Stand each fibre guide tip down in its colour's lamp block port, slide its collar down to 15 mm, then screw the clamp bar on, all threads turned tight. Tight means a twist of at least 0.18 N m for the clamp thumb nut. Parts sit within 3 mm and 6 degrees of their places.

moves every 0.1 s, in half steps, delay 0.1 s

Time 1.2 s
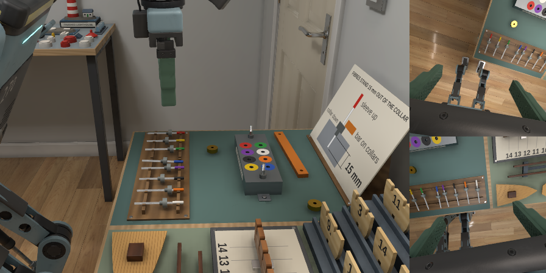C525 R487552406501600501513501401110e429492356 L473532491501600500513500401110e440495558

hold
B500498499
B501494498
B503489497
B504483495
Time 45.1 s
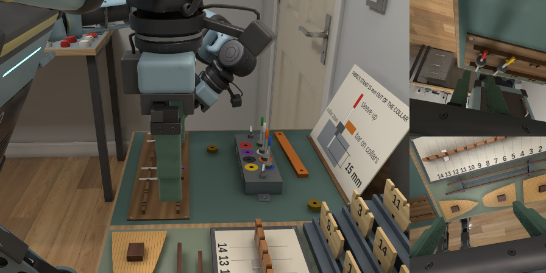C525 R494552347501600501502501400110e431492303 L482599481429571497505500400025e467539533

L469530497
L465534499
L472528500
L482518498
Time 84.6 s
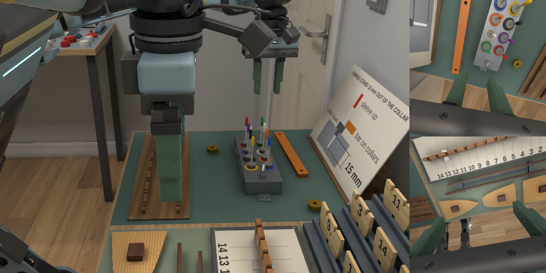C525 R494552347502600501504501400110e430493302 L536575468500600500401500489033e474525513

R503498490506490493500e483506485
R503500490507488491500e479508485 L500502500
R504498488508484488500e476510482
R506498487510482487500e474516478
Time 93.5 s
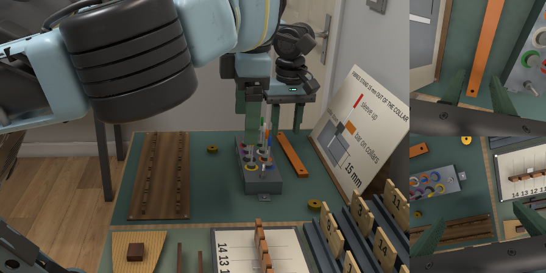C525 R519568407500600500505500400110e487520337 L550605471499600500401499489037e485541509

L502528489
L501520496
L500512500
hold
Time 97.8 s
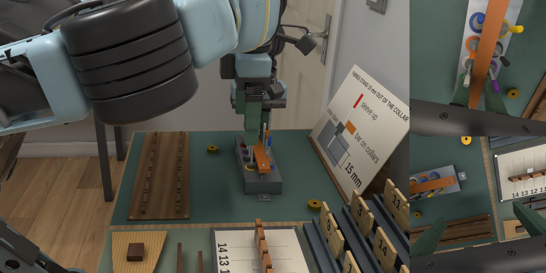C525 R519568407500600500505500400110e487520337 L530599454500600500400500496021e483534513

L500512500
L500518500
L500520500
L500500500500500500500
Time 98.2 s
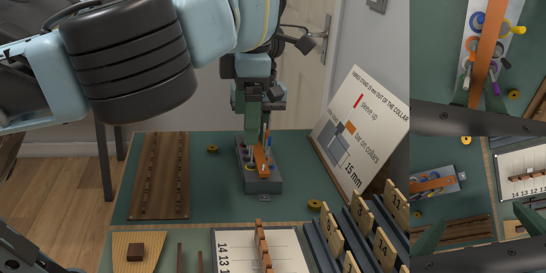C525 R519568407500600500505500400110e487520337 L530599454500600501400500496021e483534513

hold
hold
hold
hold
hold
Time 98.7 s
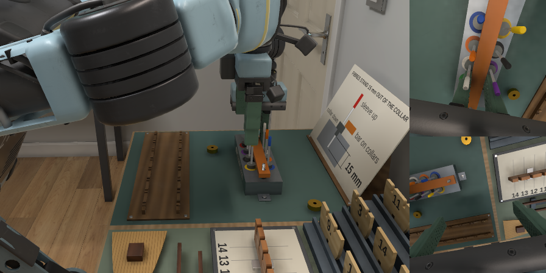C525 R519568407500600500505500400110e487520337 L530599454500600501400500496021e483534513

L500500500498500501500
L503504501498498501500
L505506502498496501500
L503510503
L501510502497498499500
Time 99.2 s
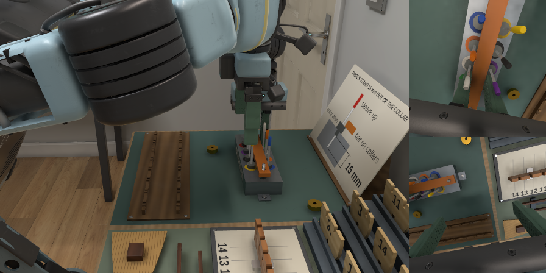C525 R519568407500600500505500400110e487520337 L530599454500600500400500496021e483535513

L496510501497500499500
L492510501498502501500
hold
L495506504
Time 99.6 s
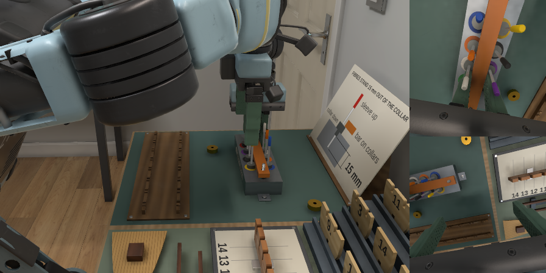C525 R520568407500600500505500400110e487520337 L530600454501600498400501496021e482535515

L497504503
L503506503503498501500
L506508504
L508508504503496501500
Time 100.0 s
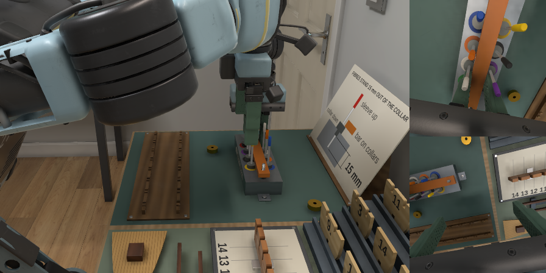C525 R519568407500600500505500400110e487520337 L530601454500600498400500495021e482536514

L505506502
L504508501
L502508499502498499500
L497508499502500499500
L493508498503502501500
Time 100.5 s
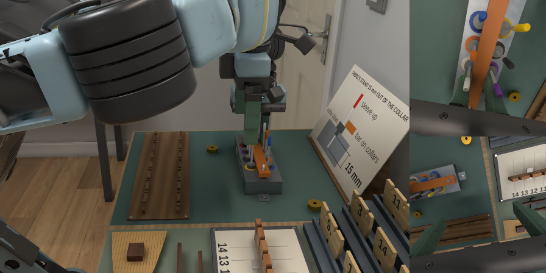C525 R519568407500600500505500400110e487520337 L530601454500600498400500495021e482536514

L493510498503502501500
L496508501
L501508502503500501500
hold
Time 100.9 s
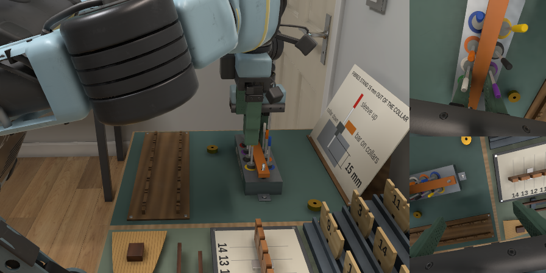C525 R519568407500600500505500400110e487520337 L530601454500600499400500496021e483536514

hold
hold
R523516500500500500460 L501506502503500501510
R549534501500500500460 L501502502503500501509
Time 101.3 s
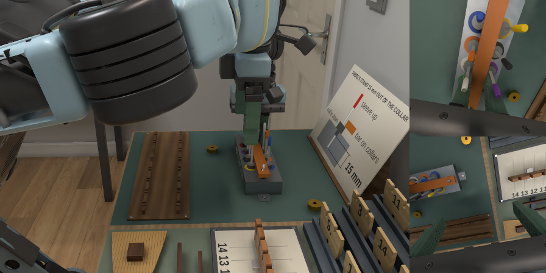C525 R521569407500600500505500400100e488521337 L530601454500600499400500496028e483536514

R572552504500502500460 L503484501
R584560504500502500460 L502460499
R586568503500500500472 L500430500
R584572502499500498500e517542553 L498414501500494500514e494454502
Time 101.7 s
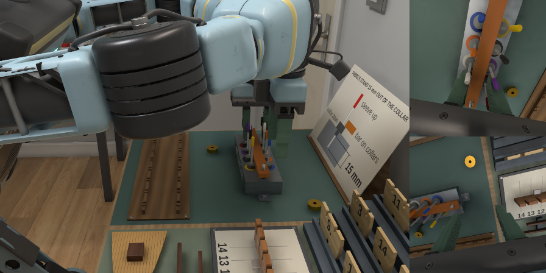C525 R540583408499600500504500400044e492529346 L530590454500600500400500495031e482533514

R577574502e513540555 L491428505500470500500e492456507
R566572502e509540556 L477458508501442502500e486470514
R549564501 L466480512501420502500e485480524
R530548502 L457490516503408501500e480478533
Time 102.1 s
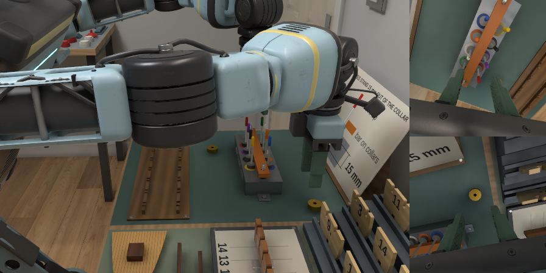C525 R552596408499600500504500400044e494538357 L526582456500600500409500459044e480525517

R513526502 L449500518503402501500e477482538
L447508519501402502500e477486538
R500502500 L446522521501400502500e479492535
L448530521503404501500
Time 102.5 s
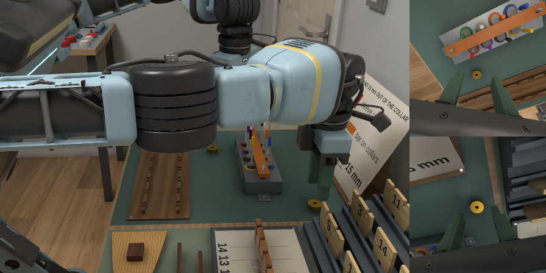C525 R554599408500600500504500400044e494540359 L513585461500600500468500405044e475522525

L452550519503418501500
L462566518500438500500
L477568513500466500500
L494556506500488500500e503518503
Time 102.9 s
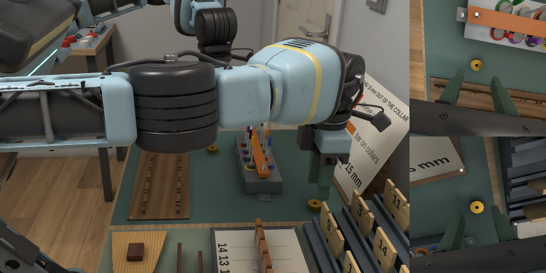C525 R554599408500600500504500400044e494540359 L506598464500600501504501400044e473526530

L501532502e504512499
L502510499e502506499
L500502500e500500500
hold
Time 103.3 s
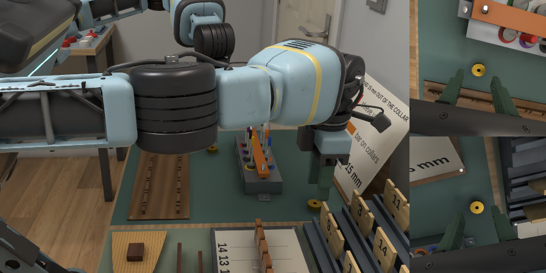C525 R554599408500600500504500400044e494540359 L507600464500600501505501400044e473527530

hold
R501522502 L502522499
R499540503500500500494 L502542499500500500494
R499544503 L502544499
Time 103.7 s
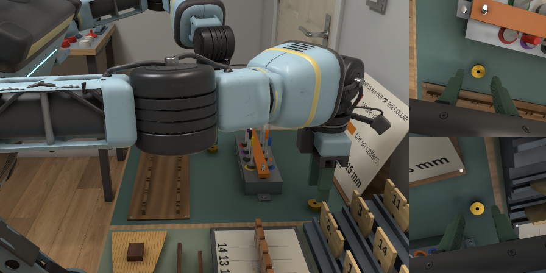C525 R553603409500600500504500400038e494542359 L507605464500600501505501400040e474530529

R500534500500500500496 L500534500500500500494
R498522501 L498522501
R500510500500500500466 L500512500500500500466
R500504500
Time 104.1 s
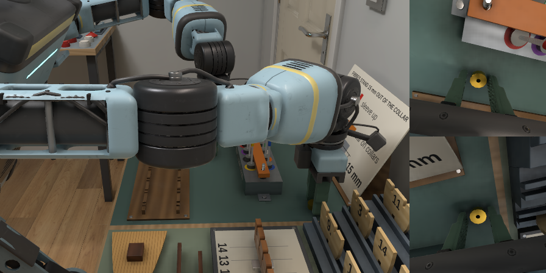C525 R553608409500600500504500400025e494545360 L507610464500600501505501400025e475532529

hold
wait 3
R491484499 L500484500
R478462499 L501464504
R452440502 L510436509
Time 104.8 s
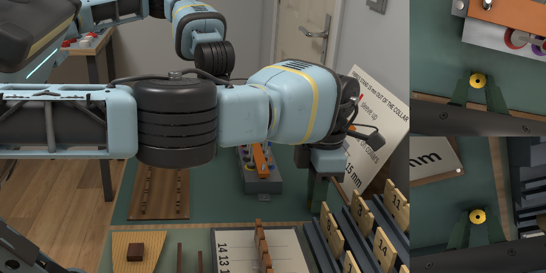C525 R552606409500600500504500400024e494543357 L507608464500600501505501400025e474531530

R422434509e492450443 L522422513e486462503
R405440519e490450448 L547432517e494466496
R405452532e492460471 L569454516e507484483
R429470551 L579482512e518502472
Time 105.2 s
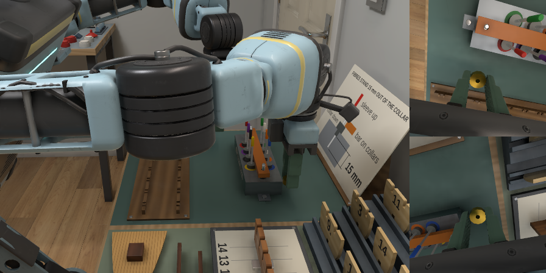C525 R536594411501600500504500400024e492533347 L514594467500600500505500400025e473525529

R462480565 L575498507e521510469
R494492555 L557510505e518510472
R517500534500502500500 L537512502
R516504515 L519506500499500498500
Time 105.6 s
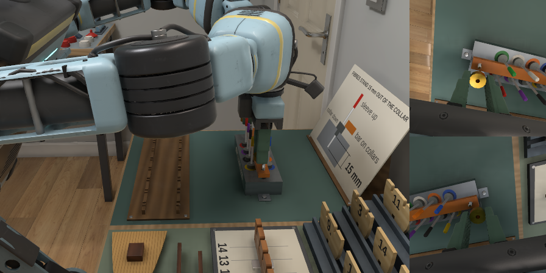C525 R530590423500600500504500400024e493532355 L528594469499600501505501400025e477527523

hold
hold
L498502501
hold
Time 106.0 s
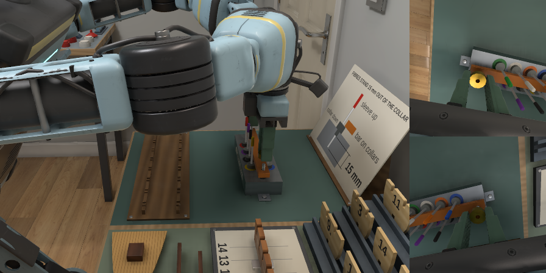C525 R531591424500600500503500400024e493533356 L529594468500600500505500400025e477527523

hold
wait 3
R502502499 L500502500
R502506499
R500510500 L500502500
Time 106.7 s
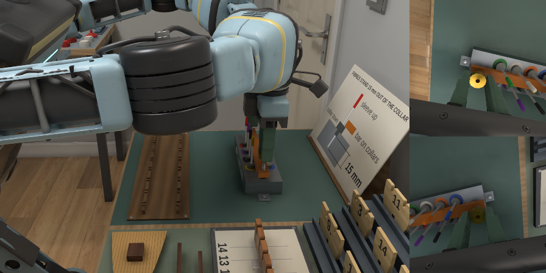C525 R531591424500600500503500400024e493533356 L529594468500600500505500400025e477528523

R500512500 L500502500
R500512500 L498504501
R500512500 L498506501
R500510500 L500510500
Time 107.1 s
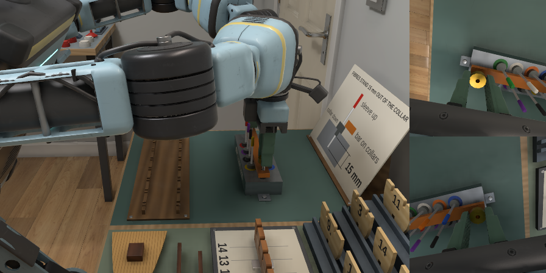C525 R531593424500600500503500400024e494534356 L529595469500600500505500400025e477528523

R500516500 L502512499
R500500500 L500496500
hold
hold
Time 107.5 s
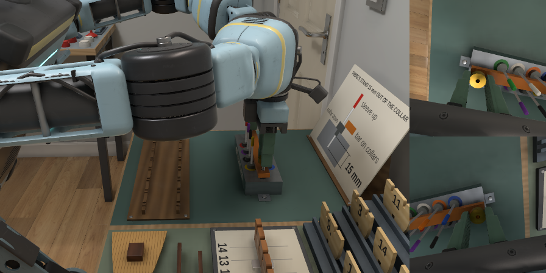C525 R531593424500600500503500400024e494534356 L529595469500600500505500400025e477528523

L500500500
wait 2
R500498500
R500494500
hold
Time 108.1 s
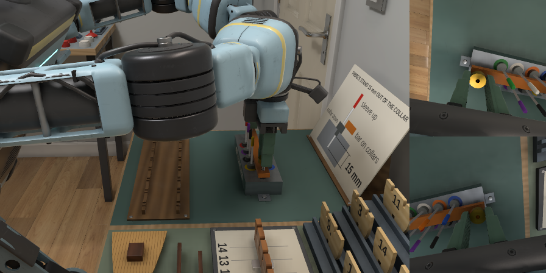C525 R531593424500600500503500400024e494534356 L529595469500600500505500400025e477528523

hold
hold
L500502500
L500508500
R499502503 L500512500
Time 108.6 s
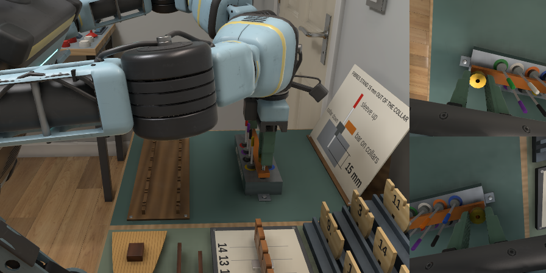C525 R531593424500600500503500400024e494534356 L529595469500600500505500400025e477529523

L502512499
R500506500
R500510500
R500512500
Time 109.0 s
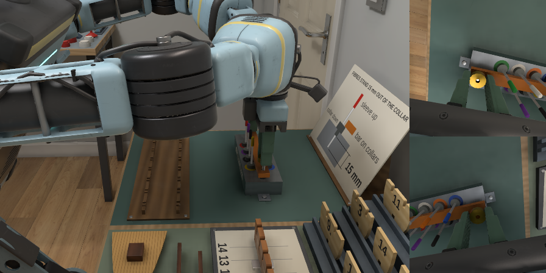C525 R531593424500600500503500400024e494535356 L529597468500600500505500400025e478529523

R500512500
R502512499
R502508499
hold
